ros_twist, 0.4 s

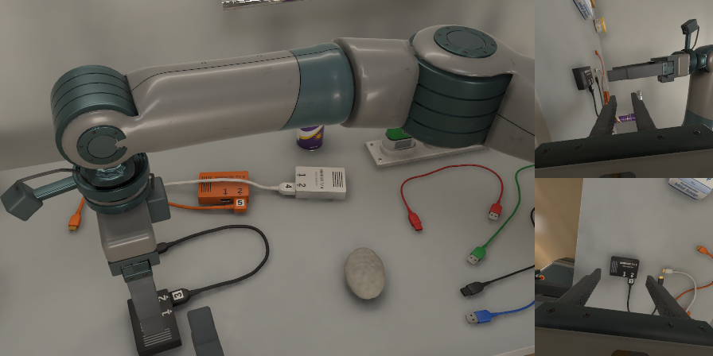R 744 14 97, 0 0 -100, 76 -64 0, 98. L 643 34 114, 75 -66 0, 0 0 100, 32. Camera 427 256 662, 36 -60 -72, -86 -52 0

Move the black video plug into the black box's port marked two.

right_twist: {linear: {x: 0.002, y: 0.001, z: 0.013}, angular: {x: 0.00, y: 0.00, z: 0.00}}
right_gripper: {position: 0.098}
left_twist: {linear: {x: 0.000, y: 0.000, z: 0.000}, angular: {x: 0.00, y: 0.00, z: 0.00}}
left_gripper: {position: 0.032}
